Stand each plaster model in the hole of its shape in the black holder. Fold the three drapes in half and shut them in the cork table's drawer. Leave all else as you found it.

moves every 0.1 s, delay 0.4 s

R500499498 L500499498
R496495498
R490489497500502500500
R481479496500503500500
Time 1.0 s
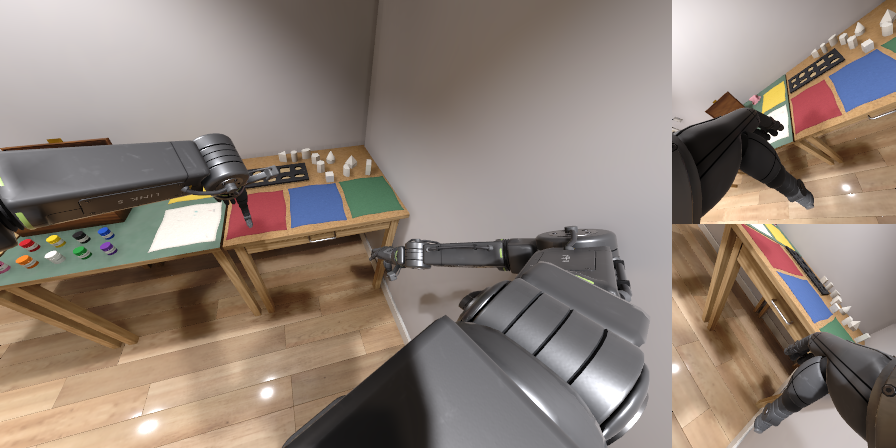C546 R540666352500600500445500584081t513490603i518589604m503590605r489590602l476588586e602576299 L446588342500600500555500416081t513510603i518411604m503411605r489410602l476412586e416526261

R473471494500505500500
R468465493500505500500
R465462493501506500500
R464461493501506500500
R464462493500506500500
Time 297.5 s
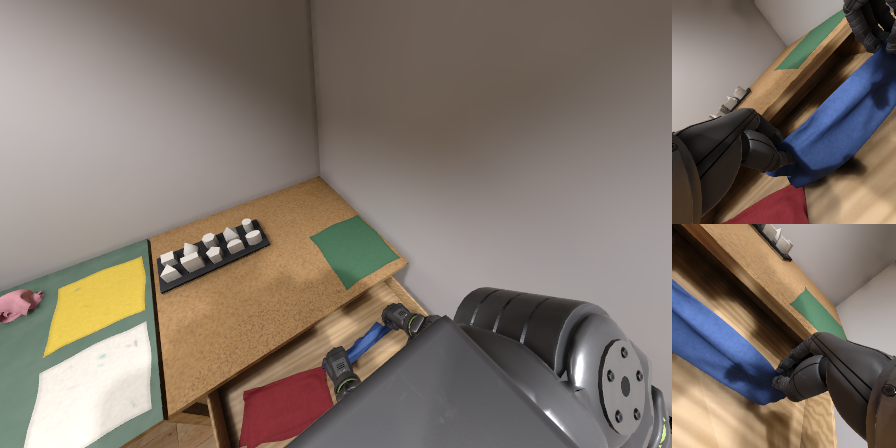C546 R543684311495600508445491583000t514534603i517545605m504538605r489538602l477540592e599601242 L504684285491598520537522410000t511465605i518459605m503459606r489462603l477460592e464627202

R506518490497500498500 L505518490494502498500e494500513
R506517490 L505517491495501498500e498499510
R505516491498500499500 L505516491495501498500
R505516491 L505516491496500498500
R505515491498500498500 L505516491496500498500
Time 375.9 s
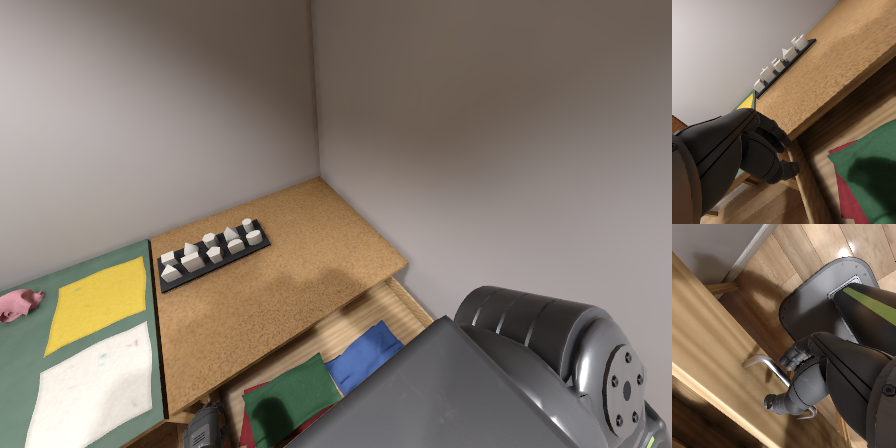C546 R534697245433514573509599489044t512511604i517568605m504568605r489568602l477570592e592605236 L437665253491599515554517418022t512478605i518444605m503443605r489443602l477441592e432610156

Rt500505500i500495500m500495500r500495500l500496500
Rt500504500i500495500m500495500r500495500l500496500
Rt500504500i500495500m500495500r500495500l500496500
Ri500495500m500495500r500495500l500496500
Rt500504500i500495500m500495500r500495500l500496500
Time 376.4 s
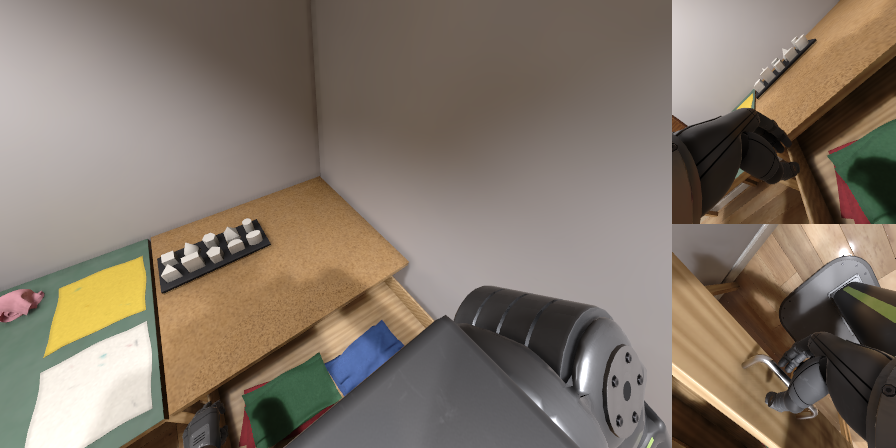C546 R534697245433514573509599489036t512515604i517563605m504563605r489564602l477566592e592605235 L437665253491599515554517418022t512478605i518444605m503443605r489443602l477441592e432610156

Rt500504500i500495500m500495500r500495500l500496500
Rt500504500i500495500m500495500r500495500l500495500
Rt500504500i500495500m500495500r500495500l500495500
Rt500504500i500495500m500495500r500495500l500495500
Rt500504500i500495500m500495500r500495500l500495500
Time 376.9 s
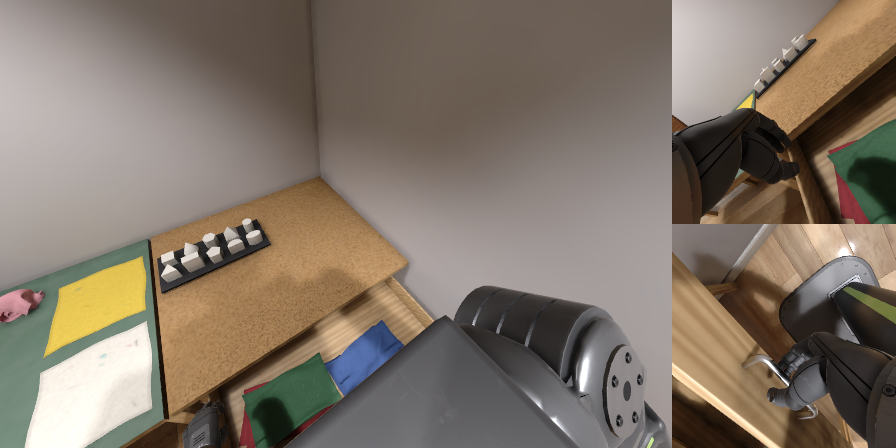C546 R534697245433514573509599489023t513521604i517556605m504556605r489556602l477560592e592605235 L437665253491599515554517418022t512478605i518444605m503443605r489443602l477441592e432610156

Rt500504500i500495500m500495500r500495500l500495500
Rt500504500i500495500m500495500r500495500l500495500
Rt500504500i500494500m500495500r500500499l500495500
Rt500505500l500495500
Rt500505500i500499499m500500499l500495500
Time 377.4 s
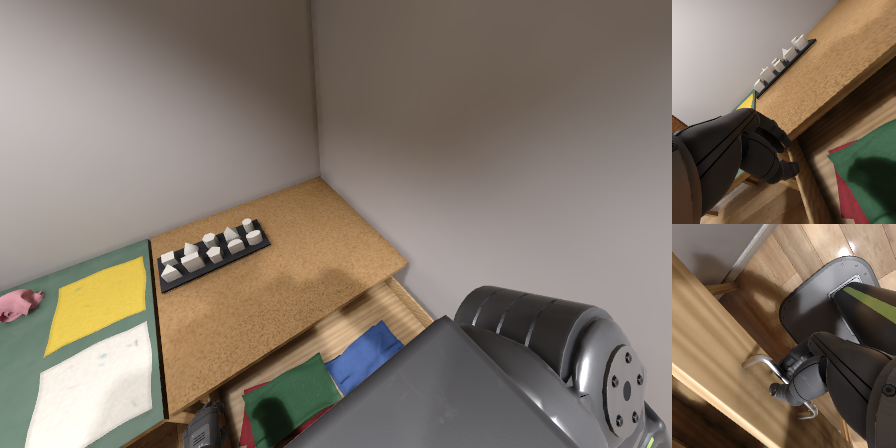C546 R534697245433514573509599489009t513526604i517548605m504548605r489549602l477552592e592605235 L437665253491599515554517418022t512478605i518444605m503443605r489443602l477441592e432610156

Rt500505500m500500499
Rt500507497i500492497m500496498l500494500
Rt502520490i499485494m500491496r501498499 L500500500
Rt504531481i498479490m501488494r501495498l501497499
Rt505533479i497479489m501489494r501496499l501496498
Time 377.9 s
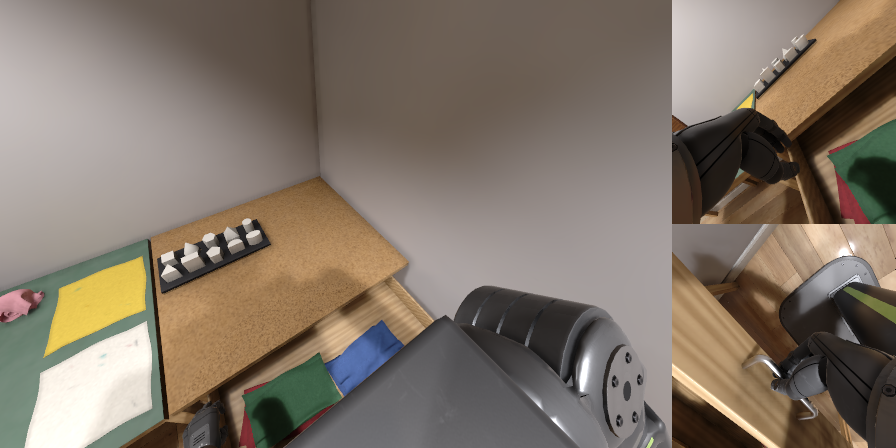C546 R534697245433514573509599489001t513531605i518545606m504544606r489549602l477545592e592605235 L437665253491599515554517418022t512478605i518444605m503443605r489443602l477441592e432610156

Rl502496498
Rt505532480i498480490
R500499500m499492495
R497499504r500497499
R494498509499503501500
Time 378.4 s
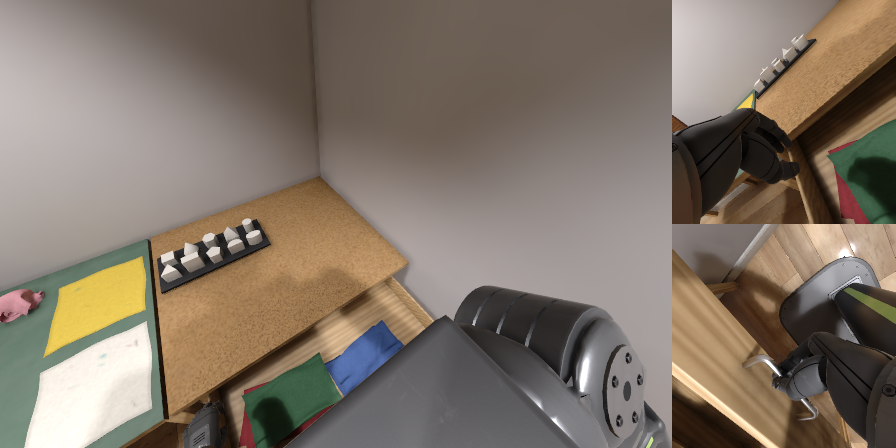C546 R534697245433514573509599490000t513534604i518542605m503542605r490547601l476542592e592605235 L437665252491599515554517418022t512478605i518444605m503443605r489443602l477441592e432609156

R488498518499504501500
R483498525500505501500l503496498
R480498530500506501500
R480498531500507501500
R480498531499507501500
R480498531499506501500t504531481m499492496r500496499l505495497
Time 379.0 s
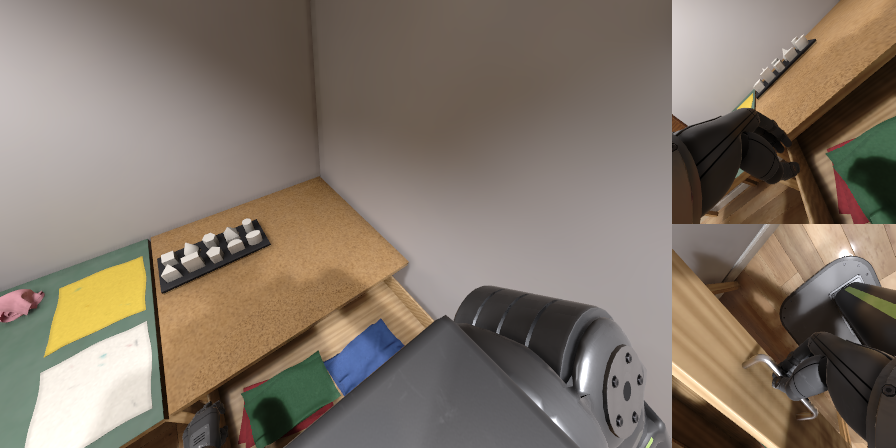C546 R533697247433514573510599489000t513534604i518543606m505541605r490547602l476543592e592605236 L437665253491598515554517418022t512478605i518444605m503443605r489443602l477441592e431610156

R480498531499506501500
R480498532500505501500e492508504
R480498532500504501500m502495497r501496498l504496498e492509506
R479498533500504501500e492510507
R479498533i498478489l503497498
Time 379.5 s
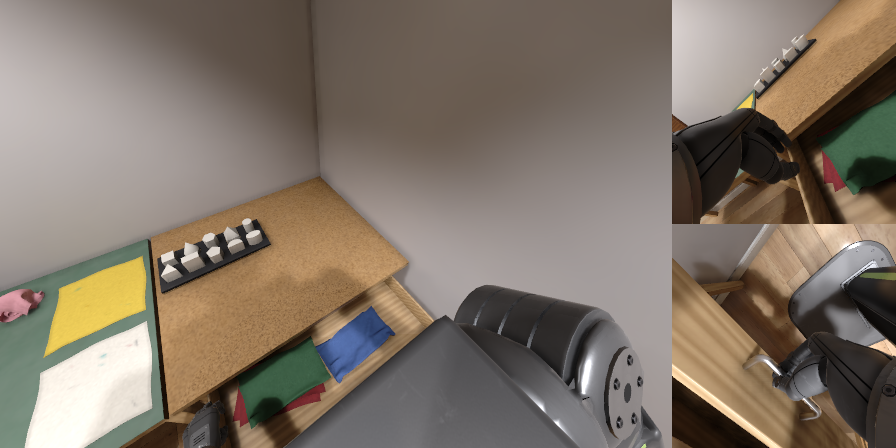C546 R525697259437515577509599489000t513535603i518543606m504541604r490547602l476545592e590607237 L437665253491598515554517418022t512478605i518444605m503443605r489443602l477441592e432609156

R479498534
R479498534
R479499534500502500500t505530482i498477488r500497499l501497499
R479499534500503500500
R480499534m500492495
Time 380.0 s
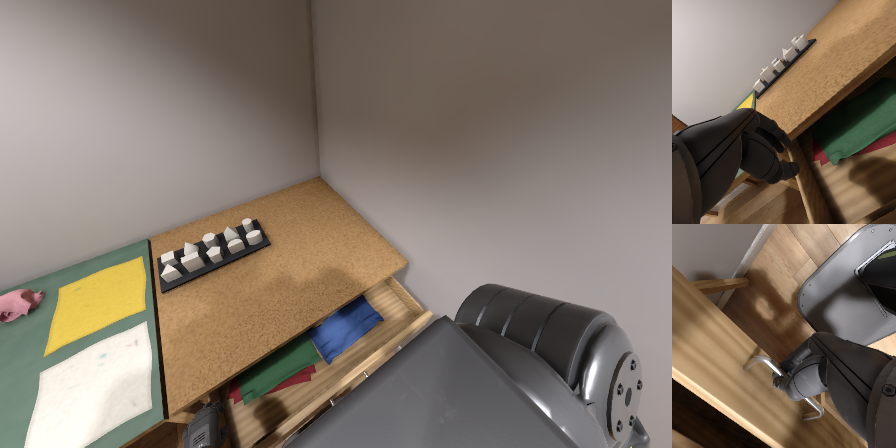C546 R517696271441514579508599488000t513535603i518543606m504540605r490546601l478546592e587611239 L437664253491598515554517418022t512478605i518444605m503443605r489443602l477441592e432609156

R480498534
R480498531499502501500t505527483r500499500l499500500
R479499532r500499500
R479499533500502500500
R479499533r500499500
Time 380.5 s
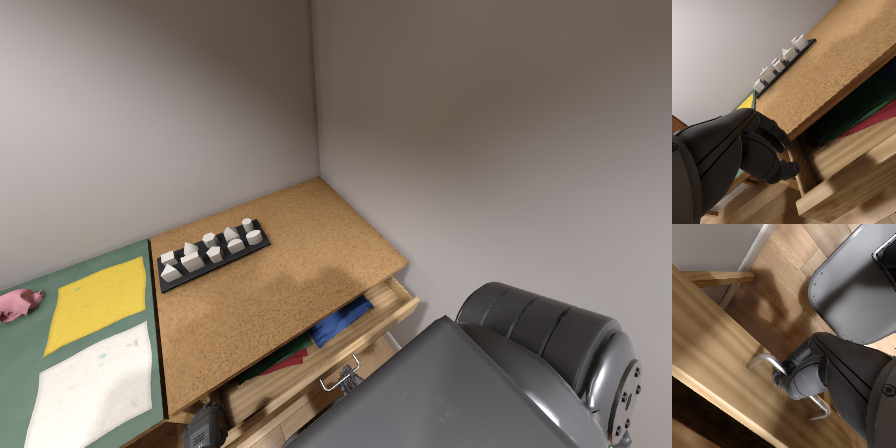C546 R510696283443514581508599488000t513538602i518543606m504539604r490544601l478548592e581615242 L437664252491599515554517418022t512478605i518444605m503443605r489443602l477441592e432609156

R480499533e484510523
R480499533500501500500r500499500e484509524
R480499532t504524485i498480490m499493496
R483499527499502500500t502516490i499485493m498496498
R488499520t501508495i499490496m498498499r500501501l499501500
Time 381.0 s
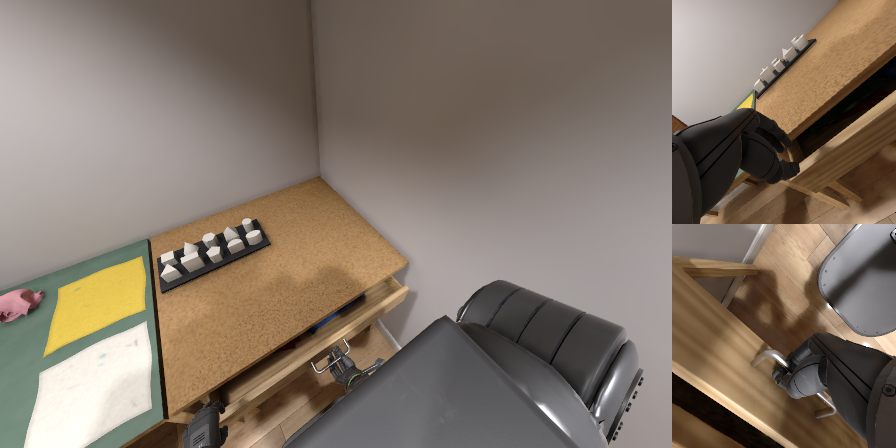C546 R501696298445514582507599488000t513540602i518543606m505539604r490542600l478546591e575620248 L437664252491599515554517418022t512478605i518444605m503443605r489443602l477441592e432609156

R491499514t500499499i501495498m499501501r500502501
R493499511t500495500i502497499m500502501l499501501
R494499510l500501501
R495500509r500501500
R495500509m500501501l500499500
